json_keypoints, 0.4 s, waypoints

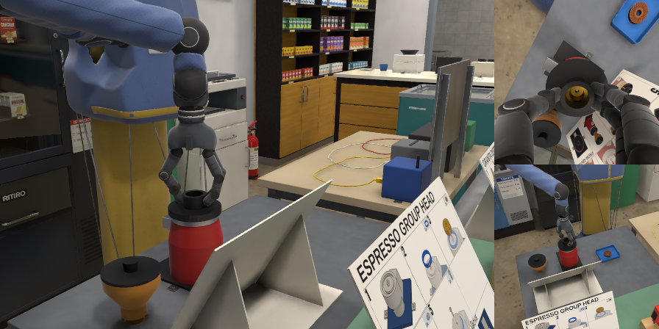R 726 -368 207, 0 1 -100, 74 67 0, 46, tips 0 -36 176, 15 33 178, -15 33 177. Base. Camera 1568 -1038 588, -68 68 -28, 71 71 0
{"arm": {"points": [726.5, -369.0, 326.7, 701.6, -390.6, 206.7, 750.8, -346.1, 206.8], "thumb": [0.0, -35.8, 175.8], "index": [15.2, 32.9, 177.7], "middle": [-15.2, 33.1, 177.4]}, "base": [0.0, 0.0, 0.000]}

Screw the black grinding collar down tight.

{"arm": {"points": [727.9, -368.5, 327.8, 703.3, -377.4, 207.9, 751.2, -358.5, 207.8], "thumb": [0.0, 6.9, 156.4], "index": [15.2, -3.8, 163.8], "middle": [-15.2, -2.6, 164.6]}}
